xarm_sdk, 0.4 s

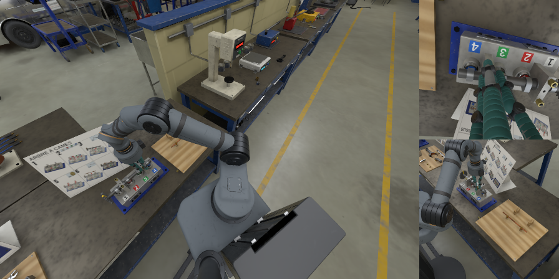R 465 272 147, 0 0 -100, -97 24 0, 19. Base. Camera 1 131 858, 49 -30 -81, -52 -85 0
arm.set_servo_cartesian([464.7, 272.4, 146.7, -179.9, 0.0, -103.9])
arm.set_gripper_position(126)
base.move(0.0, 0.0, 0.0)

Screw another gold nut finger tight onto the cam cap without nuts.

arm.set_servo_cartesian([464.7, 273.2, 146.4, -179.9, 0.0, -52.6])
